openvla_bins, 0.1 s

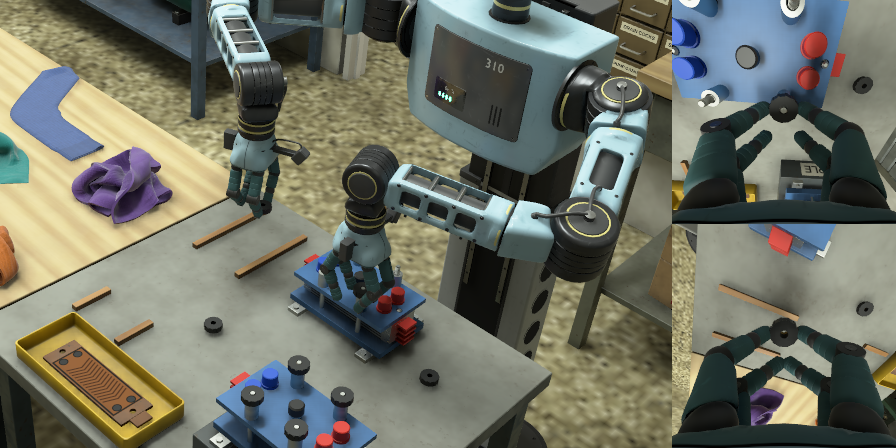R -139 -38 1721, -9 81 58, -34 52 -78, 22, tips 19 -19 131, 19 19 131, -19 6 127, -19 -6 127. L 31 108 1602, -8 81 58, 78 42 -47, 26, tips 19 20 131, 19 -21 131, -19 -21 131, -19 20 131. Base. Camera 1125, 9 -81 -58

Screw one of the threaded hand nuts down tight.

128 128 128 128 128 128 17 128 126 129 128 131 129 128 131 129 128 125 129 128 128 128 128 128 128 18 128 121 125 128 139 122 128 139 123 128 117 123 128 128 128
